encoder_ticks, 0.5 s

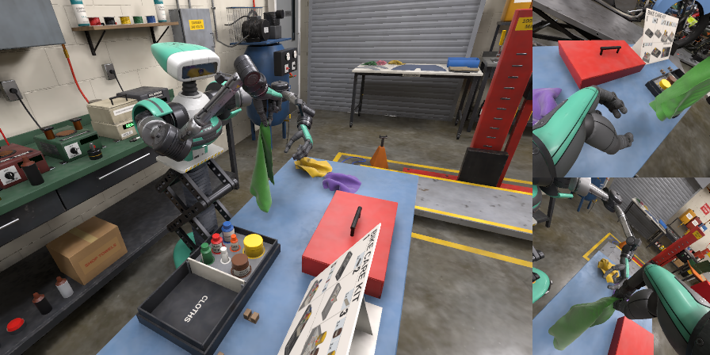R joints 98 26 -43 65 109 -107 -48, 521 -101 370, -2 13 -99, -17 98 13, 0, tips 15 41 125, 24 48 125, 7 50 126, -10 43 56, -22 42 51. L joints 99 61 -94 104 124 -40 34, 512 76 184, -34 -75 -56, -94 27 21, 34, tips 15 -22 124, 24 -72 125, 7 -71 125, -10 -41 65, -21 -39 59. Torso joints 228. Base. Camera 1036 -825 663, -51 70 -49, 82 57 -5
3158,2341,1561,2793,3287,835,1506,0,15,41,125,24,48,125,7,50,126,-10,43,56,-22,42,51,3170,2738,979,3226,3459,1597,2435,34,15,-22,124,24,-72,125,7,-71,125,-10,-41,65,-21,-39,59,228,0,0,2048

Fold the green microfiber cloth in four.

3158,2341,1560,2792,3288,835,1505,0,19,70,111,19,34,118,4,35,117,-10,43,55,-21,42,51,3170,2738,979,3226,3460,1597,2435,34,15,-22,124,24,-72,125,7,-72,125,-10,-41,65,-21,-39,59,228,0,0,2048
